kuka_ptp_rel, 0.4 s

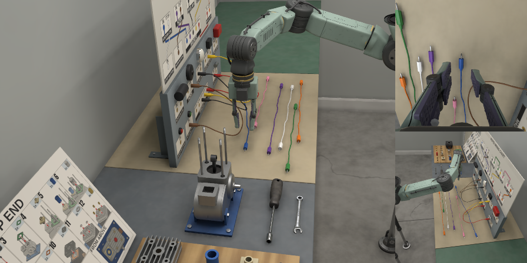R joints 11 108 -91 85 108 -91 -19, 705 301 106, 0 -1 -100, 100 4 0, 34. Torso joints 611. Base. Camera 513 1501 812, 24 -82 -52, -97 -23 -8

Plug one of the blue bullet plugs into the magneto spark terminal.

PTP_REL {A1 0.40, A2 -0.51, A3 0.01, A4 0.29, A5 -0.30, A6 0.35, A7 -0.18}
GRIP(19.7)
